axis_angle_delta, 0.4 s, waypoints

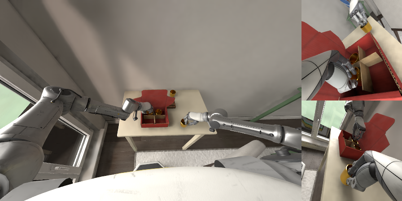R 429 -327 68, 2 11 -99, 56 82 10, 0, tips 17 41 134, 25 57 136, 6 57 135, -11 47 60. L 557 -26 75, 19 -2 -98, -26 96 -8, 13, tips 16 -36 134, 26 -65 135, 5 -65 136, -11 -44 69. Base. Head -6 53. Camera 130 -10 798, 60 -6 -80, -10 -99 0

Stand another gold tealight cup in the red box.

right position: 1.5 6.2 6.4; rotation: -0.96 0.27 -0.04 0.5; thumb: 0.0 2.6 -1.1; index: -0.4 -1.5 -0.7; middle: 0.0 -1.1 -0.6; ring: 0.0 0.0 0.0
left position: -1.1 4.5 5.4; rotation: -0.40 -0.08 0.91 11.0; gripper: 2.5; thumb: -0.1 0.6 0.0; index: 0.0 -0.7 0.0; middle: 0.1 -0.6 0.0; ring: 0.0 0.0 0.2
base: 0.0 0.0 0.0
